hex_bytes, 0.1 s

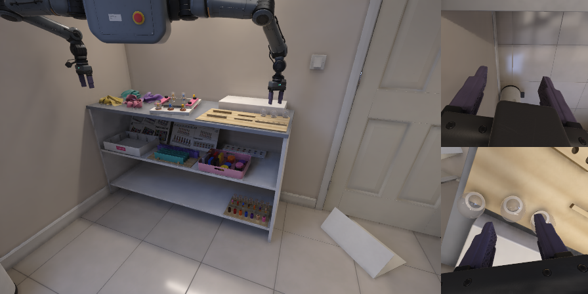R 339 316 1292, 0 100 0, -95 -1 -30, 55. L -850 248 1394, 0 100 0, 86 0 -52, 76. Base. Camera 1239, 0 44 90, 100 -1 0

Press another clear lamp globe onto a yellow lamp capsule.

8037F98238008008006928008008008008008002FD800800800
